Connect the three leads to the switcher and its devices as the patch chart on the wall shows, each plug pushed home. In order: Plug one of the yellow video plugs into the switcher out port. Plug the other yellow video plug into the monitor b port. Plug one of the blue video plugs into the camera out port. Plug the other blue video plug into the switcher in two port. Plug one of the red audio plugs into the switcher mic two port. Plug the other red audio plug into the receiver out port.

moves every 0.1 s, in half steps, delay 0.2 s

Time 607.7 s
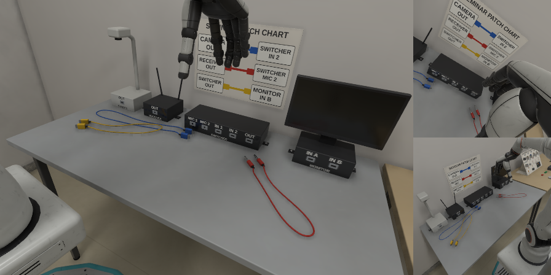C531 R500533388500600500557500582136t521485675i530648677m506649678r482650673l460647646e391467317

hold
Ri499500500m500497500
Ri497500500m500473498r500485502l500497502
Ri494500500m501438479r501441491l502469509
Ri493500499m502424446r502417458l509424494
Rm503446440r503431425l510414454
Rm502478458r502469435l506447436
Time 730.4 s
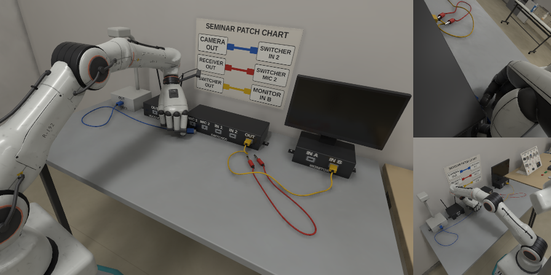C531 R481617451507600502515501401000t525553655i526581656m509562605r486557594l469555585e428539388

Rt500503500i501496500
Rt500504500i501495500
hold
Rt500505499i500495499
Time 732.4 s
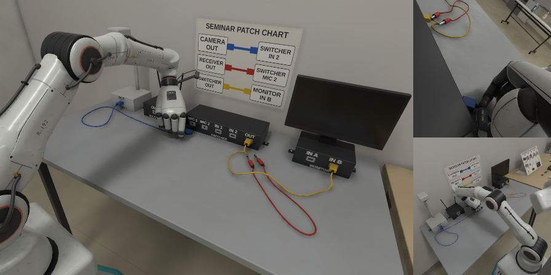C531 R479617443508600502515501401000t524556655i527574656m509563590r486560580l469560572e425529380

R484502447
R489502461
R493502473
R496502484
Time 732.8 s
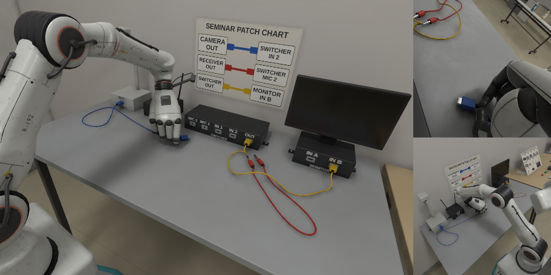C531 R476617432508600503515501401000t524556655i527574656m510564589r486561579l469560572e422521372

hold
hold
hold
hold
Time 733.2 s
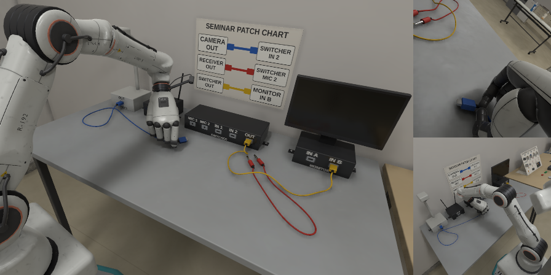C531 R476617429507600502515501401000t524556655i527574656m510564589r486561579l469560572e422520371

R500500500t501507497i501495497m500500501r500500501l501499501
Rt501499499i500503499m500500503r500498506l502497503
R501498498t500489502i498513500m499499508r500497512l501497509
R501496498t500486500i498515500m499498509r500499508l501498507
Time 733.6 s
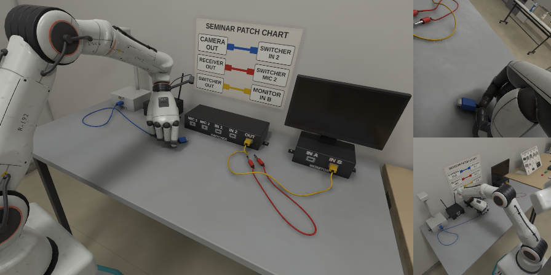C531 R476617429507600502515501401000t524556655i526575656m510564590r486560581l469558573e422520371

R500486500t500486501i498513501r500499504l500499504
R500476500t500490499i499505500m500500503r500500503l500500502
R501470504502500492500t500498500i500501500m500500503r500499504l500500502
R502472509503500484500t500502500m500500503l500500503
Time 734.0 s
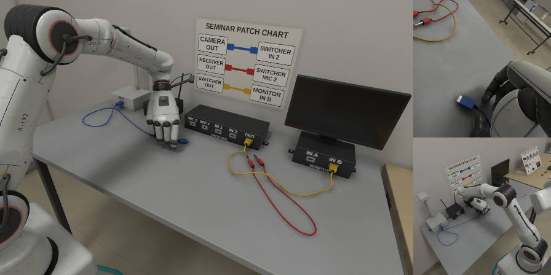C531 R476615429507600502515500401014t524541655i524591657m509562599r486558590l470556581e422520370

R499474510503500482500m500500503
R500474508503500484500m500500503l500500502
R501484504501500490500m500500503
Rm500500503
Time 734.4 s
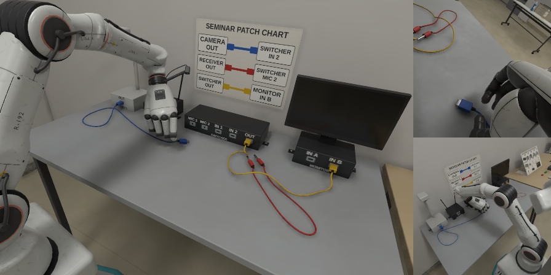C531 R476609432519598504515501401013t524543655i525591657m509562603r486557594l469556584e419518369

R501500498
hold
R503500497500498500500t500501500i500498500
R523516494500494500500t500502499i500498499m500500499l501500500
R540532493500490500500t500501500i500498500m500501500
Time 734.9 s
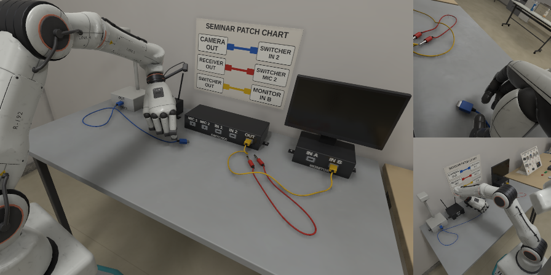C531 R477609432521598504515501401012t525543655i525591657m509562605r486557594l469556584e418518369

R531540495500492500500t500502499i500498499
R511536497t499500500i500499500m500500501
R501520498t500501499i500498499m500500499r500500499
Rt500499500i500500501m500500501r499500500
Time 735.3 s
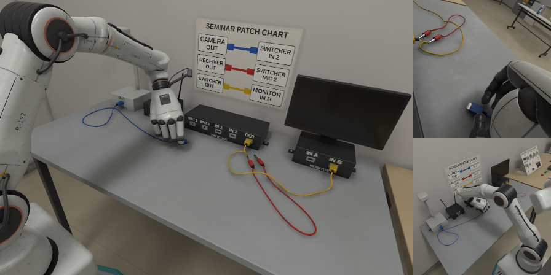C531 R482616431520598504520500402010t525545654i525589656m509562605r486557594l470556584e421520371

Rt500499501
Rm500500501r500500501
Rt500502500i500498500
Rt500505500i500495500
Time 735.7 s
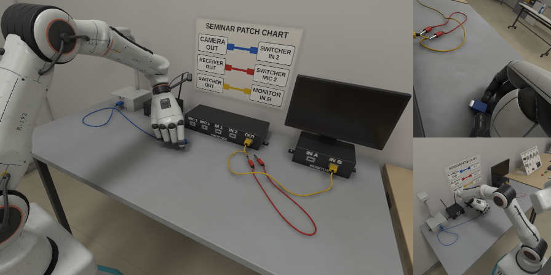C531 R482617431521598505520500402009t524545654i525589657m509562606r486557594l470556584e421520371

hold
Rt500499500i500499500
Rt501501499i501497498m500500499r500500499l500500499
Rt501505498i501494497m500500495r500500496l500500496
Rt501508497i501492496l501500496
